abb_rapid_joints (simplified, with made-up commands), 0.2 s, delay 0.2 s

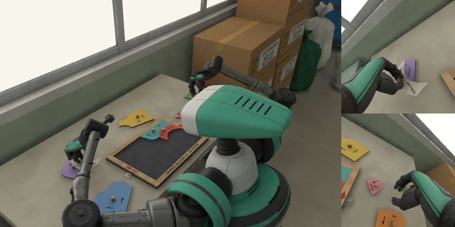R joints 125 94 -84 118 -105 85 -138, 482 -431 126, 0 0 -100, 94 -35 0, 23, tips 15 28 125, 23 65 125, 6 66 126, -10 40 66, -22 39 59. L joints 110 52 -81 107 62 -86 64, 603 189 77, 0 0 -100, -98 -19 0, 6, tips 14 -34 124, 23 -54 125, 6 -57 125, -10 -42 59, -21 -41 54. Torso joints 132. Base. Camera -188 719 891, 48 -68 -55, -81 -59 1
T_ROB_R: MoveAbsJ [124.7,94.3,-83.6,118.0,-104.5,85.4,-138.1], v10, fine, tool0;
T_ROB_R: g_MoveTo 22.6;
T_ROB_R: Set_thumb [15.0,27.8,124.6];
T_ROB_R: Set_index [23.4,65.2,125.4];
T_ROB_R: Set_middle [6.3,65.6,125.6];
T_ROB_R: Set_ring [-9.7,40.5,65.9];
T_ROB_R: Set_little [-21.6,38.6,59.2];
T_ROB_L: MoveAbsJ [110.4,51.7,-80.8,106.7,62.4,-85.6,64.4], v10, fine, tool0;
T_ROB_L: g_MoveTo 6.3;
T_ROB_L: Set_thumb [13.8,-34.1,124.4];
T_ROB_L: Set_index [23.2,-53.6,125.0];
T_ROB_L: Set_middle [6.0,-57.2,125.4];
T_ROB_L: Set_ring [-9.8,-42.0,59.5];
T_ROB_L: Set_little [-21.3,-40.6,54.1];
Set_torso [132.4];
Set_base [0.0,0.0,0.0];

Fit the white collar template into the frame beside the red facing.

T_ROB_R: MoveAbsJ [124.6,94.3,-83.8,117.9,-104.6,85.2,-138.1], v10, fine, tool0;
T_ROB_R: g_MoveTo 22.8;
T_ROB_R: Set_thumb [14.9,27.9,124.6];
T_ROB_R: Set_index [23.3,65.2,125.4];
T_ROB_R: Set_middle [6.3,65.8,125.6];
T_ROB_R: Set_ring [-9.8,40.7,65.2];
T_ROB_R: Set_little [-21.1,39.3,59.0];
T_ROB_L: MoveAbsJ [108.6,45.7,-78.5,110.4,70.0,-75.7,46.4], v400, fine, tool0;
T_ROB_L: g_MoveTo 0.0;
T_ROB_L: Set_thumb [13.7,-41.5,122.6];
T_ROB_L: Set_index [23.6,-52.1,124.1];
T_ROB_L: Set_middle [6.0,-51.3,122.5];
T_ROB_L: Set_ring [-9.8,-42.4,56.9];
T_ROB_L: Set_little [-21.3,-41.1,52.5];
Set_torso [133.4];
Set_base [0.1,-0.1,0.0];
